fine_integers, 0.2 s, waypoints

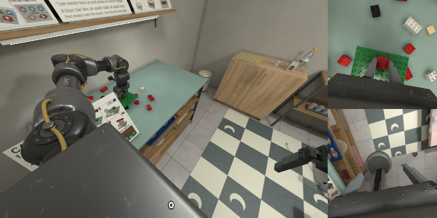R 351 -155 353, 0 0 -100, 0 -100 0, 110. L 402 739 80, -5 37 -93, 99 14 0, 30. Base. Head 40 47. Camera 112 76 638, 52 43 -74, 64 -77 1
35143,-15457,35340,31395,9,39,11000,40205,73908,7963,-18589,-21373,-3606,3045,0,0,0,6981,8193

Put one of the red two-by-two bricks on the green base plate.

35078,-15513,35352,31429,10,-11,11000,51899,61529,7963,-18471,-21425,-3558,0,0,0,-5,6975,8190
